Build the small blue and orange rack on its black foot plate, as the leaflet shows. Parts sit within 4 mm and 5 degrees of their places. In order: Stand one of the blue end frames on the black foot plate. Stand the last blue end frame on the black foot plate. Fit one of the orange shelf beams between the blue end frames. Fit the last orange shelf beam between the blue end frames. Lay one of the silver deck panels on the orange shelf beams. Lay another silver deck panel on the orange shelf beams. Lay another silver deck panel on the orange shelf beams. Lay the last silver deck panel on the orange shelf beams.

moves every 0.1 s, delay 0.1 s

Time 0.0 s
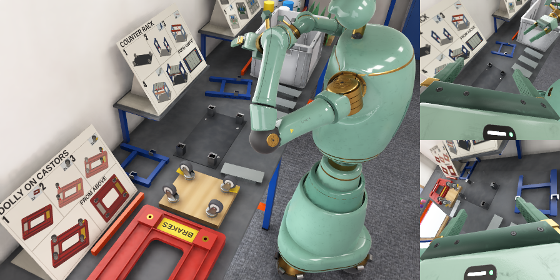C540 R571705640425554462476532592110e673698693 L540654554473554580594532510110e547683468

hold
B500502500
B501506501
L500500499 B502513502
B503520504
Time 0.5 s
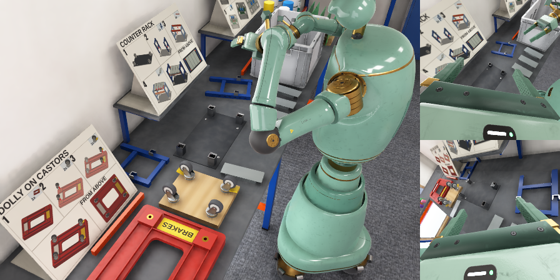C540 R570706638425554462476532592110e672698691 L539654552472554580594532511110e546683466

B504527505
B505533506
B506539507
R500499499 B506545508
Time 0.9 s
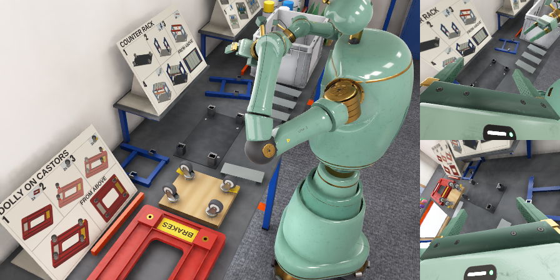C540 R562706625426554460475532591110e663698679 L533654538471554579594532512110e541683452

B507551509
B508555510
B508559511
B509563511
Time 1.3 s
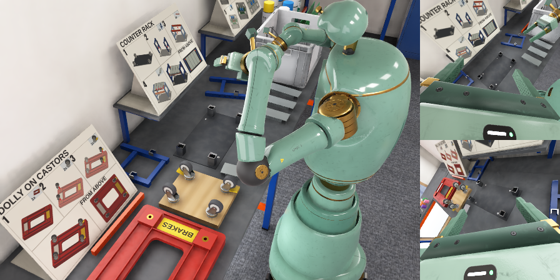C540 R549706602427554458472532591110e649698660 L522654515469554578593532515110e534683429

B509566512
B509568512
B510570512
B510571513
